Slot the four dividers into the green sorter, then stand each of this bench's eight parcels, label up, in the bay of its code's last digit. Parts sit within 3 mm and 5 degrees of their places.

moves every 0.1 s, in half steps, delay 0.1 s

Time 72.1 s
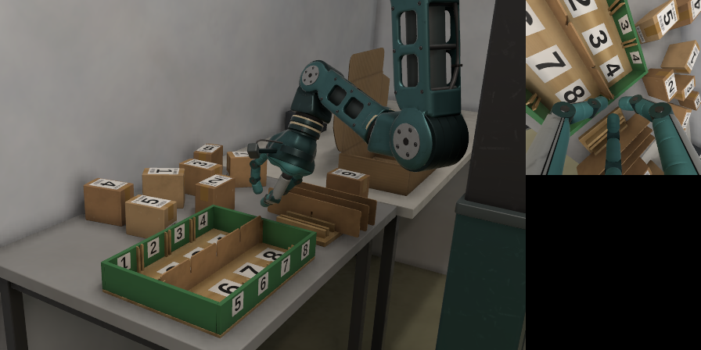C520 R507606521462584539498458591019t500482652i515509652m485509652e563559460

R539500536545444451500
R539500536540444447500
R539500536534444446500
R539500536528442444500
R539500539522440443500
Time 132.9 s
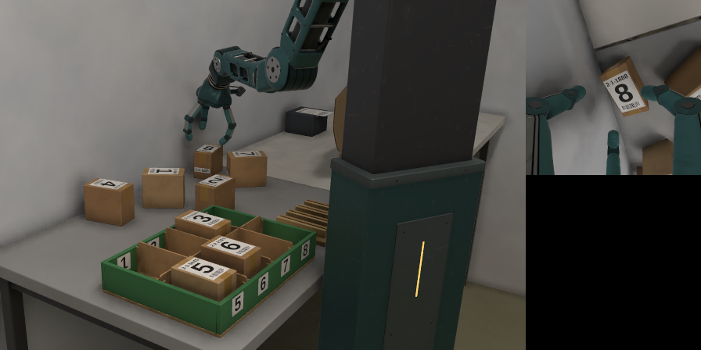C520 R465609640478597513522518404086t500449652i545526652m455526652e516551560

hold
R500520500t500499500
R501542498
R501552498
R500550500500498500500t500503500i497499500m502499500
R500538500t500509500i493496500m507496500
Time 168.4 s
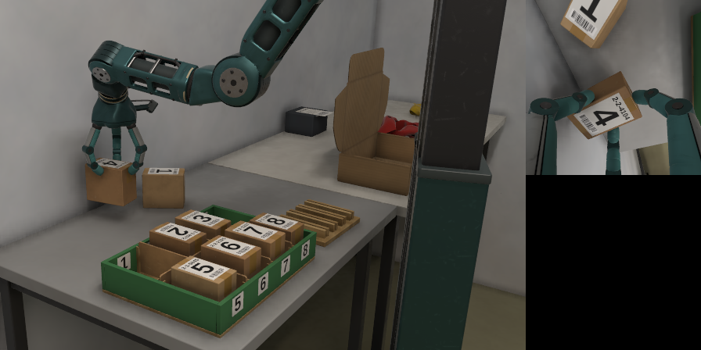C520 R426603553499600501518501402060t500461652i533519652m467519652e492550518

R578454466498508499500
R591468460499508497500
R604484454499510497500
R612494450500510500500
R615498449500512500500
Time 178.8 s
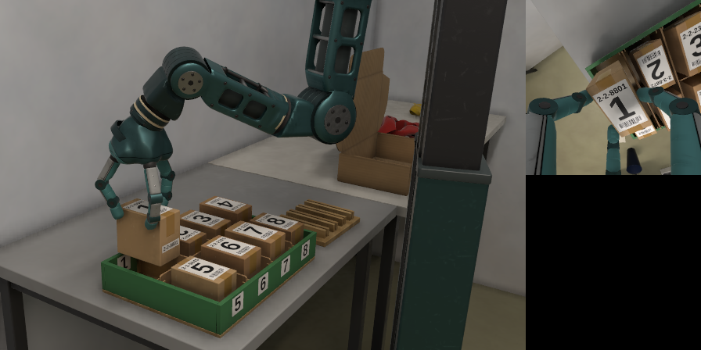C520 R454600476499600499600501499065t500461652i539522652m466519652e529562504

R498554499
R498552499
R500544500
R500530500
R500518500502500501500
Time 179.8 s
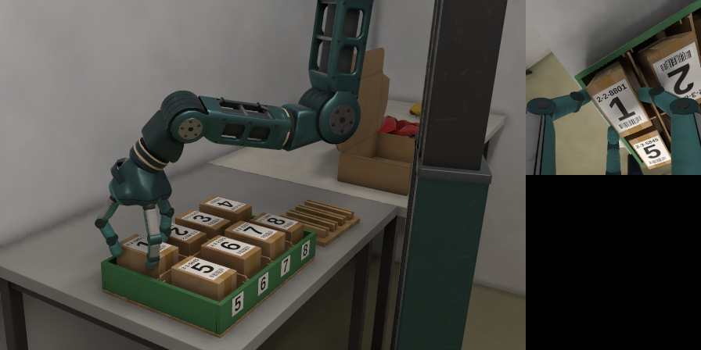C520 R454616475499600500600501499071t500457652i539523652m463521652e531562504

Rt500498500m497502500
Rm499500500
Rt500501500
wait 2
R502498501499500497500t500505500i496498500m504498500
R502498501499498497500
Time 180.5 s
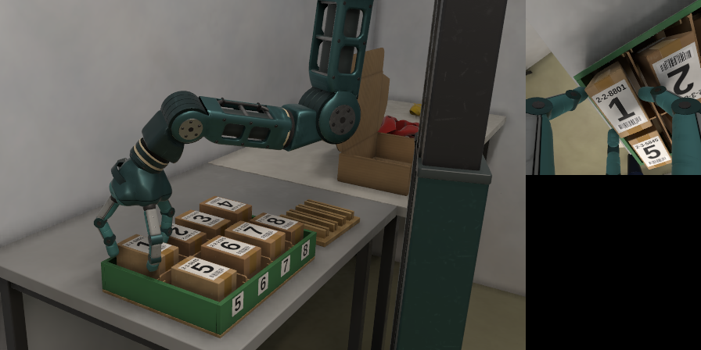C520 R454616475499600500600501499079t500452652i541524652m458524652e531562504

Rt500505500i496498500m504498500
Rt500504500i496498500m504498500
Rt500502500
Rt500505499i492496499m507496499
Rt500508498i488493497m511494497
Ri488493497
Rt500509499i485492497m510494498
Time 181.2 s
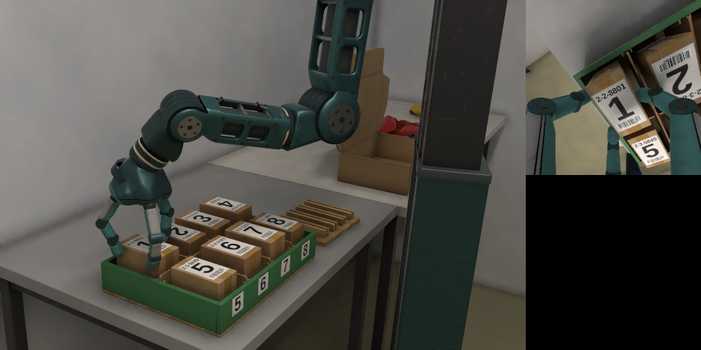C520 R454616475500600500600500500067t500459652i538522652m465520652e531562504

R500496500t500508499i487492497m510494498
R500494500
R502496501500502500500m508496498
R502498504t500504499i489493498m505497499
R501502503t500503499i490494498m504498499
R500504500t500502499i491495498m503498499
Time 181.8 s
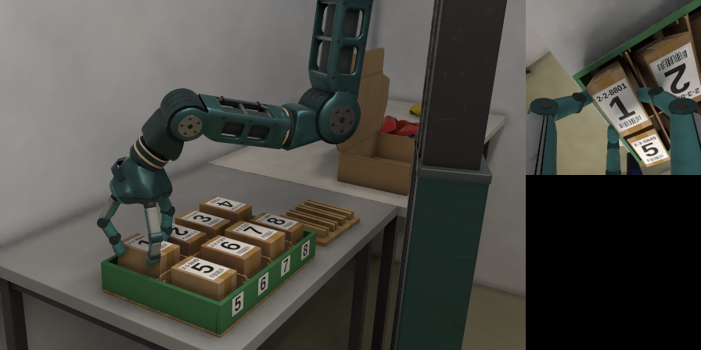C520 R454615476500600500600500499064t500461652i538522653m467519652e531562505

Rt500499500i494496499m501500500
Rt500495501i499499500m496502501
Rt500492501i502501500m493504501
Ri502501500m492504501
Rt500494500i502501500m493504500
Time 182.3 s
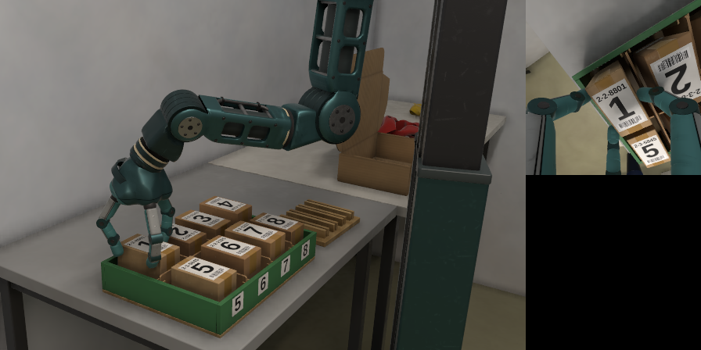C520 R454616476500600500600500499071t500457653i539523653m464521652e531562504

Rt500498500m497502500
Rm499500500
Rt500501500
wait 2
R502480501
R502456501
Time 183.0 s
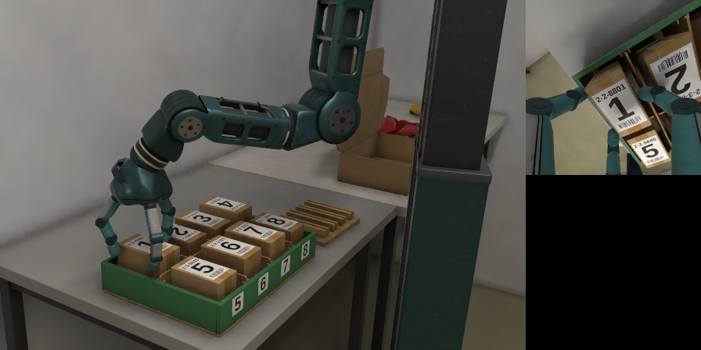C520 R454616476500600500600500499079t500452653i541524653m458524653e531562504

R500422500
R502396501t500497500i502501500m498501500
R511378505t500492500i507504500m493504500
R525382509t500486500i512507500m489507500
R546414517t500483500i515509500m485508500
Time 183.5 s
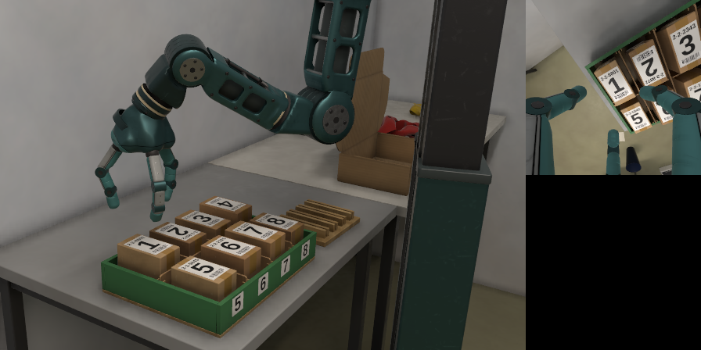C520 R456591476500600500600500499088t500447653i545526653m455526653e528562503

R563454523t500482500i516509500m484509500
R557486522t500482500i516509500m484509500
R540504516t500483499i516509499m484509499
R519508507t500490500
Rt500494500
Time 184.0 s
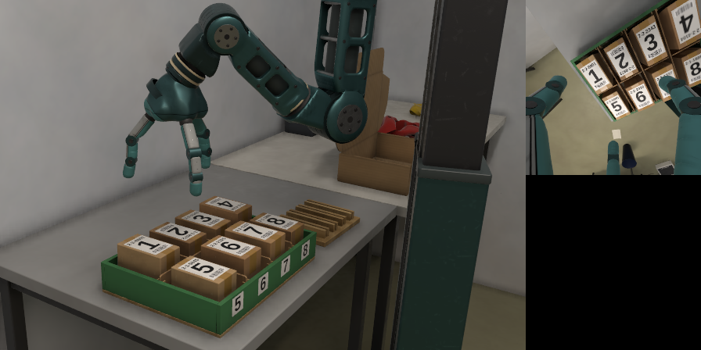C520 R468583481500600500600500499144t500419652i569540653m430540653e534562506

Rt500497500i502501500m498501500
Rt500499500
hold
hold
hold
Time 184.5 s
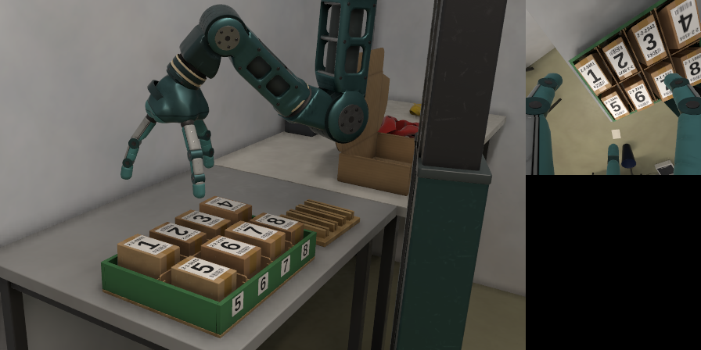C520 R468584481500600500600500499148t500415653i573542652m427542652e535562506

hold
hold
hold
hold
hold
hold
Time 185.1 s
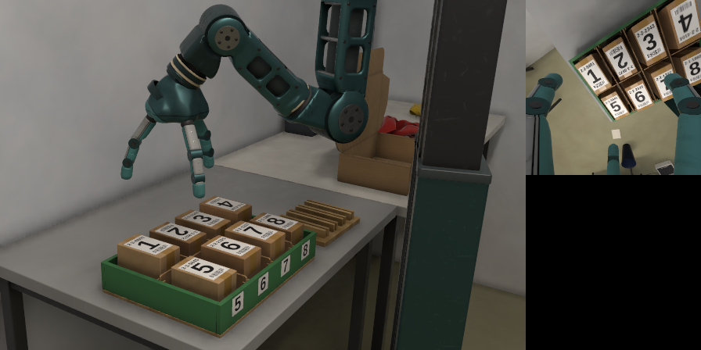C520 R468584481500600500600500499148t500416653i573542652m427542652e535562506

hold
hold
hold
hold
hold
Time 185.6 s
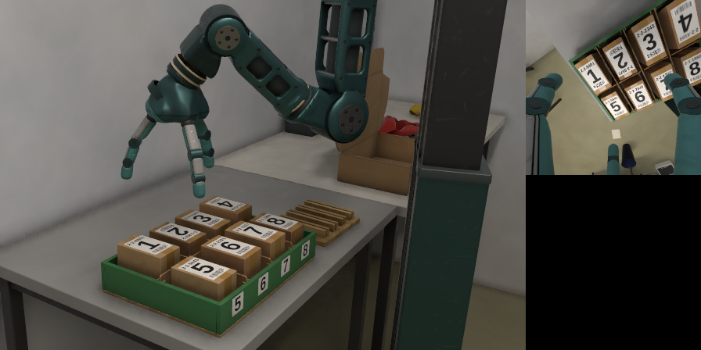C520 R468584481500600500600500499148t500416653i573542652m427542652e535562506

done
